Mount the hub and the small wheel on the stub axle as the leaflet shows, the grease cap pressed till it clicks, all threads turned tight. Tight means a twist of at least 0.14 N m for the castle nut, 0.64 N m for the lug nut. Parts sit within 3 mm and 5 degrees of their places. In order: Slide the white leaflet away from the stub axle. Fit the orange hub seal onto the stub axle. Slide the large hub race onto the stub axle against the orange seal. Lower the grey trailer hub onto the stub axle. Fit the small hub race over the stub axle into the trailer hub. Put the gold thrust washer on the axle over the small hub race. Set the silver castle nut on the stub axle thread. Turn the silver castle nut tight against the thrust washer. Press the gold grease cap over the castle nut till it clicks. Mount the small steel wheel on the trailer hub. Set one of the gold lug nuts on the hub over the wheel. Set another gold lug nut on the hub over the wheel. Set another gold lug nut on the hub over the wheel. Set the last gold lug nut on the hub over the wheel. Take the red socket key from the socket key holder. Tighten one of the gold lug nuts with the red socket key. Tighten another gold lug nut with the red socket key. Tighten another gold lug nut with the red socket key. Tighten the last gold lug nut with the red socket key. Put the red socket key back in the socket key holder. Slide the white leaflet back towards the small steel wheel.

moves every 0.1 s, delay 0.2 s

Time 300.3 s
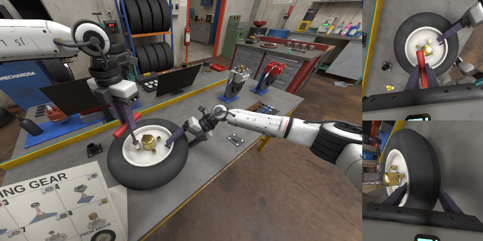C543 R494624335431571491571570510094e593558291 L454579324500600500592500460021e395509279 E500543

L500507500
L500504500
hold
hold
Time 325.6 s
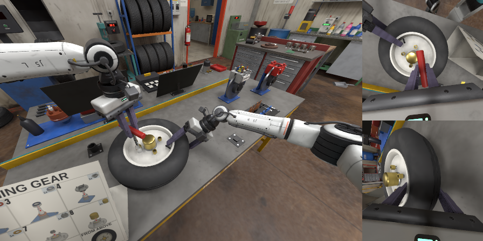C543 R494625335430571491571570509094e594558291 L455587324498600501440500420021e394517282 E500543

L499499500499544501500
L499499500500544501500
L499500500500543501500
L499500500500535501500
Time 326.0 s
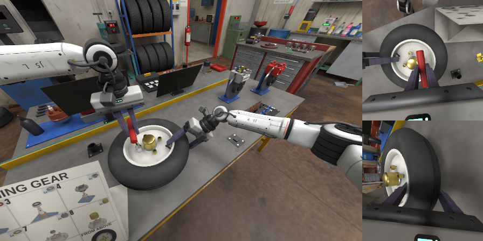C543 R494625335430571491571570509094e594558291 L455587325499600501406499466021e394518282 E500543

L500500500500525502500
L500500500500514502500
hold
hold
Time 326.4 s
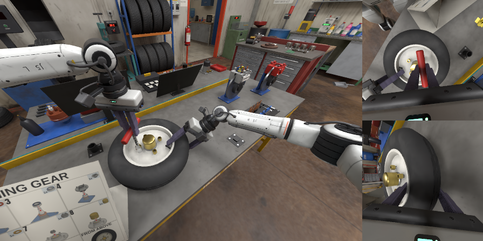C543 R494625335430571491571570509094e594558291 L455587325499600501402499519021e393521282 E500543

L500500500500511501500e501497500
L500500500500520501500
L500500500500523501500
L500500500500523501500
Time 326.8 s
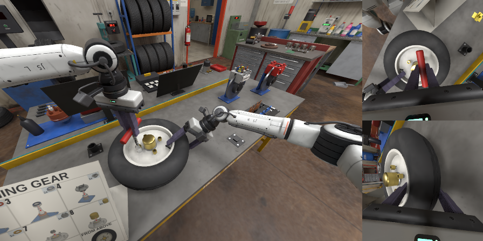C543 R494625335430571491571570508094e594558291 L455587325499600501403498526021e393520282 E500543

L500500500500516500500
hold
L500500500500505500500
hold
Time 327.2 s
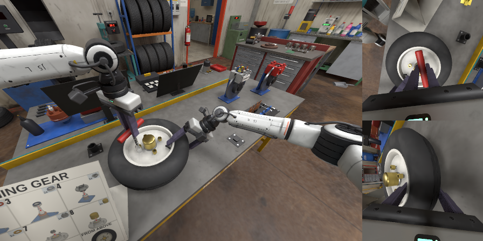C543 R494625335430571491571570508094e594558291 L455587325498600502413498549023e393521283 E500543

hold
L500500500500494500500
L500500500500485500500
L500500500500488499500
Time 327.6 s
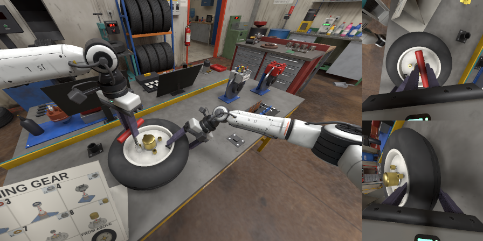C543 R494625335430571491571570508094e594558291 L455587325498600502411497546022e393521283 E500543

hold
L500499500500499500500
hold
L500498500
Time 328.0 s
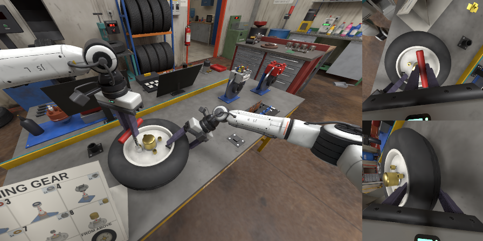C543 R494625335430571491571570509094e594558291 L455587324498600501407498536021e393521282 E500543

L500493500
L500486500
L500477501500496500500e503487498
L501469501500492500500e504483497
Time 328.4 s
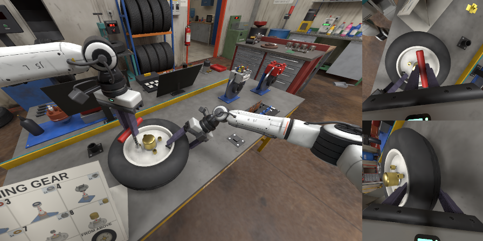C543 R494625335430571491571570509094e594558291 L455585324498600501407498536021e393520282 E500543

L503468502500488500500
L507473504500484500500
L516484511500482500500
L524494517500482500500
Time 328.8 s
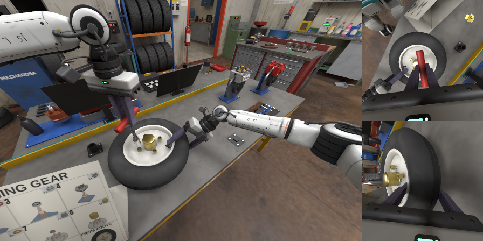C543 R494625335430571491571570509094e594558291 L457571325498600501402498519021e397513282 E500543

L527500519500482500500
L528500520501482500500
L526500519501483500500
L524503516501484500500
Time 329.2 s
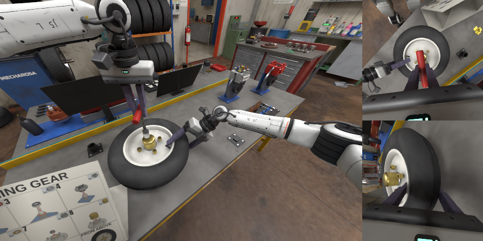C543 R494625335430571491571570509094e594558291 L466570332498600500400498494021e406511287 E500543

L516512511501489500500
L508519506e507505505
L503519503500499499500e501505502
L501514501
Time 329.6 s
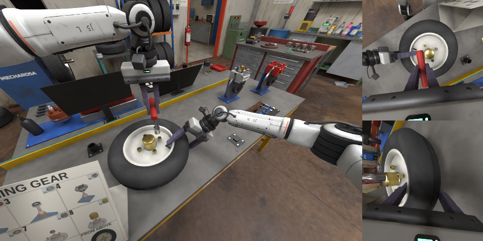C543 R494625335430571491571570509094e594558291 L475575339497600500403497474021e417512293 E500543

L500507500
hold
L500500499
hold
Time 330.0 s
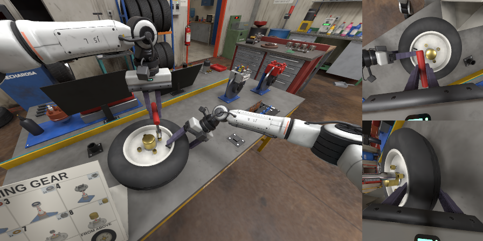C543 R494624335430571491571570509094e594558291 L476579339498600500403498474021e417513293 E500543

hold
hold
L500503500
L499507500
L499509500
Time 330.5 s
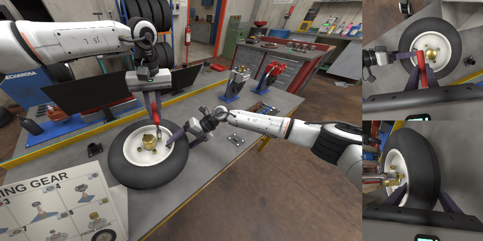C543 R494624335430571491571570509094e594558291 L476579339498600500403498474021e417513293 E500543

L500508500
L500504500
L500501500
hold
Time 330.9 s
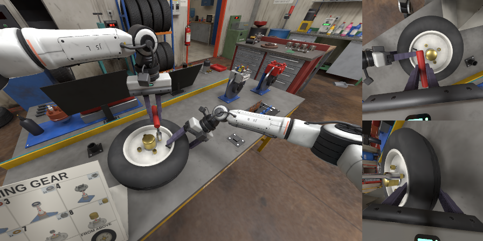C543 R494624335430571491571570509094e594558291 L475583339498600500403498474021e417515294 E500543

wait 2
L500503500
L500506500
L500507500
L500506500500502500500
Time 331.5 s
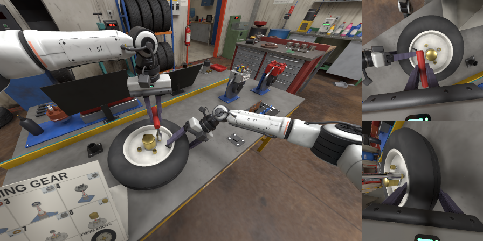C543 R494624335430571491571570509094e594558291 L475584339498600500403498474021e417516294 E500543

L500504500500511500500
L500501500500523500500
L500499500499532500500
L500499500499537500500
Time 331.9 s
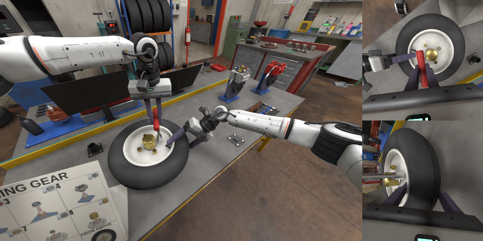C543 R494624335430571491571570509094e594558291 L475586339498600500400498492021e416518294 E500543

L500499500499540500500
L500499500499539500500
L500499500499532501500e500501500
L500500499500525501540
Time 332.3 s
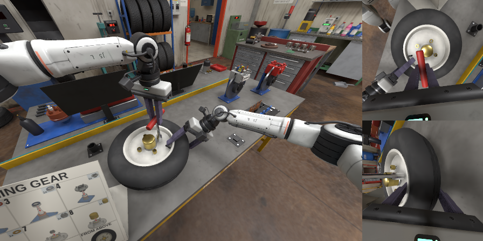C543 R494624335430571491571570509094e594558291 L475586339498600500412498548021e416520295 E500543

L499500499500515501540
L499500500499506500540
L499500500499501500540
L500500499500500501540
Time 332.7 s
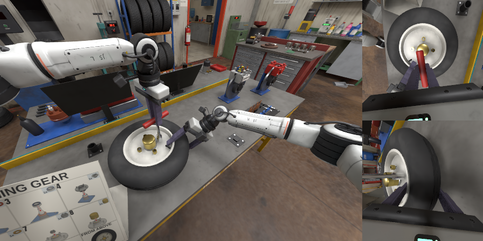C543 R494625335430571491571570509094e594558291 L475587339498600501427498568021e415521295 E500543

L500500499500500501528
L500500500
hold
hold
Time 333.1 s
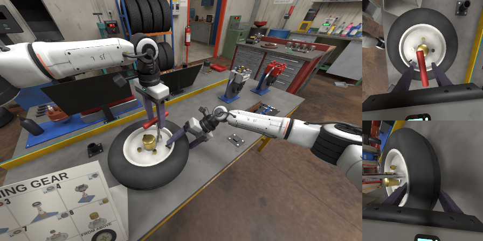C543 R494625335430571491571570509094e594558291 L475587339498600501427498569061e416520295 E500543

hold
hold
hold
L500484500500487500500
L500470500500471500500
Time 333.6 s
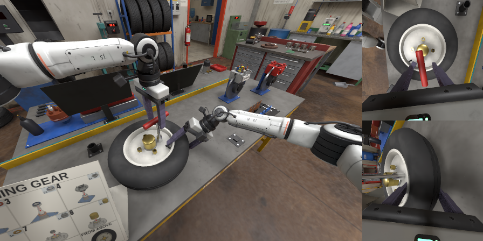C543 R494625335430571491571570509094e594558291 L475587339498600500427498568066e416520295 E500543

L500477499500457500500e503484496
L500493499500448500500e502489497
L500500500500444500500e501493498
L500501500500443499500
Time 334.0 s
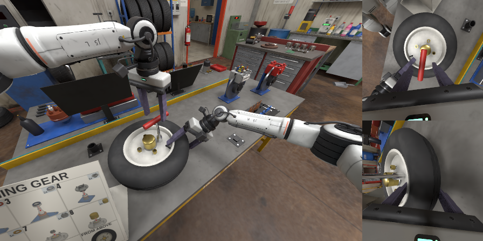C543 R494625335430571491571570509094e594558291 L475578339498600500406498535066e417515294 E500543

L500500500500443499500
L500500500500443500500
L501500500500443500500e501491497
L501500500500443500500
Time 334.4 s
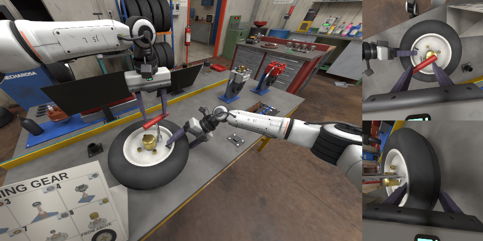C543 R494625335430571491571570509094e594558291 L475578339499600498412499452066e417513293 E500543

L500500500500443500500
L500500500500443500500
L500499500500443499500e500490496
L500500500500443499500
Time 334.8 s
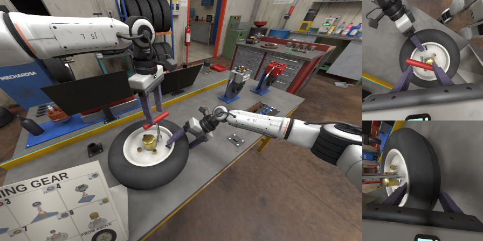C543 R494625335430571491571570509094e594558291 L476579339501600498481498402066e417510292 E500543

L500500500500443500500
L500500500500443500500
L501500500500443500500e504487495
L500500500500443500500
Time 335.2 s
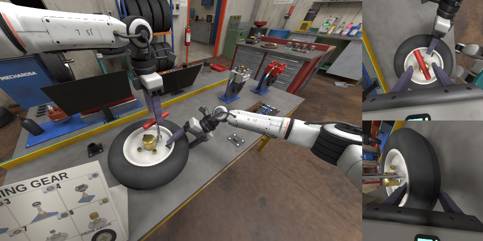C543 R494625335430571491571570509094e594558291 L475578339502600499563498422066e417506290 E500543

L500500501500443500500
L500500501500443500500
L499500500500443500500e509487495
L500499500500443500500
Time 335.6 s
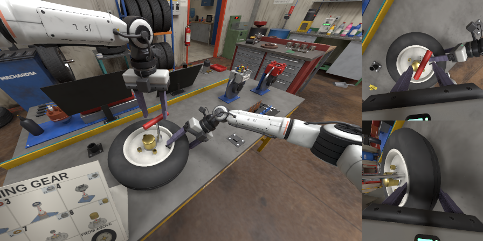C543 R494625335430571491571570509094e594558291 L476578339502600501600498498066e419501288 E500543

L500500500500443500500
L499500500500443500500e506495499
L500500500500444500500e503499500
L499500500500445500500e503500501
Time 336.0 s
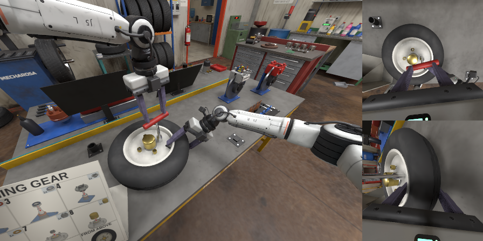C543 R494625335430571491571570509094e594558291 L475578339500600502557498582066e423495286 E500543

L499500500500455500500
L500500500500469500500
L501500500500484500500
L500500500500495500500
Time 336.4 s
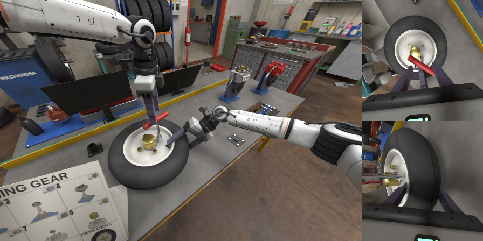C543 R494625335430571491571570509094e594558291 L475578339499600502487498599066e425494285 E500543

hold
hold
L500508500499500499500
L501516499498500499500
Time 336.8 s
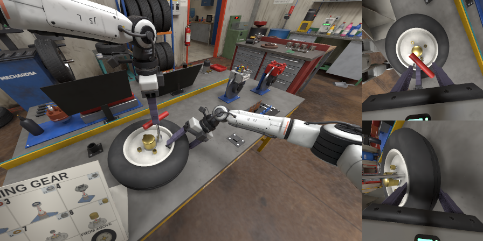C543 R494625335430571491571570509094e594558291 L475578339498600502478498597066e425494285 E500543

L500520500
L500520500500502499460
L500513500500512500460
L500504500499524500460
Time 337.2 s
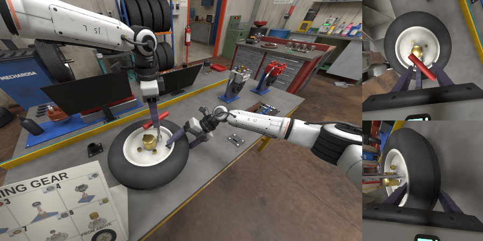C543 R494625335430571491571570509094e594558291 L475585339499600500478500598066e425497288 E500543

L501500500499537500460
L500500500500547501490
L499500500500550501474
L499500500499551501500
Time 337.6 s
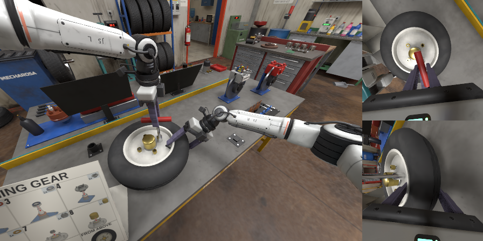C543 R494625335430571491571570509094e594558291 L475587339499600499522501598026e423501290 E500543

L499500500499552501500
L500500500499552501500
L500500500499551501500e497506502
L500499500499551501500
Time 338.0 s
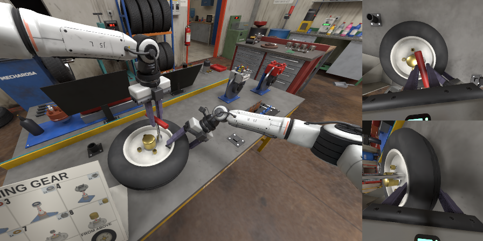C543 R494625335430571491571570509094e594558291 L475587339497600499579502562022e422504291 E500543

L499499500499552501500
L499499500499552501500
L499498500499551501500
L499498500499551501500e497503500
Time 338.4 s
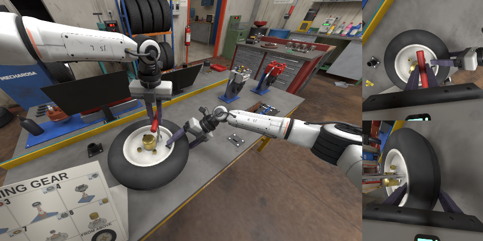C543 R494625335430571491571570509094e594558291 L475587339496600501599504488021e420508292 E500543

L499499500499552502500
L499499500499552502500
L499498500499551502500
L499498499499551502500
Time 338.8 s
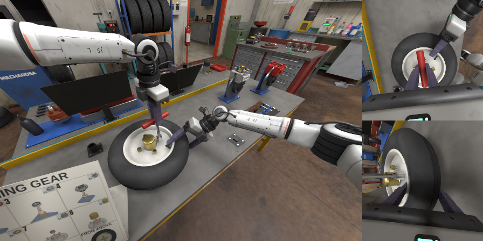C543 R494625335430571491571570509094e594558291 L475587339497600503553504415021e417511292 E500543

L499499499499552502500
L499499499499552502500e499503501
L499500500499551502500
L499500500499551503500
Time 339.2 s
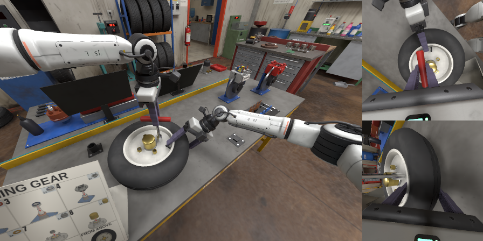C543 R494625335430571491571570509094e594558291 L476587339499600504487504401021e415514293 E500543

L499500500500551503500
L499499500500551502500
L499499500500552502500
L499500500499552502500
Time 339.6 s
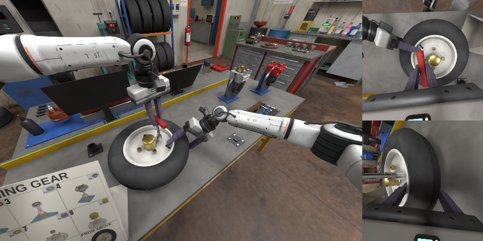C543 R494625335430571491571570509094e594558291 L476587339501600504415503447021e413518293 E500543

L499500500499551502500e502502501
L499500500500549502500
L499500500500540502500
L499500500500527502540
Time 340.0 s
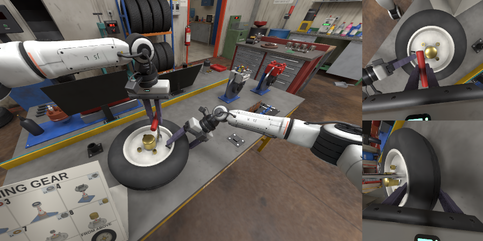C543 R494625335430571491571570509094e594558291 L476587339502600501403502523021e413520294 E500543

L499500500501515502540
L499500500501506502540
L500499500500502501533
hold
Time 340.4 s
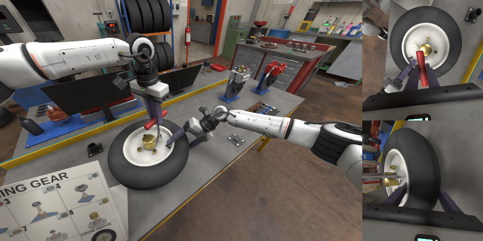C543 R494625335430571491571570509094e594558291 L475587339501600501417500556044e414520294 E500543

L501500500
hold
hold
hold
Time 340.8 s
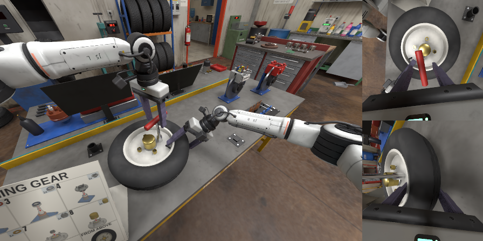C543 R494625335430571491571570509094e594558291 L475586339501600501417500557067e414520294 E500543

L500484499500486500500
L500471499500471500500
L500478499500458500500
L500493500500448500500e502489497
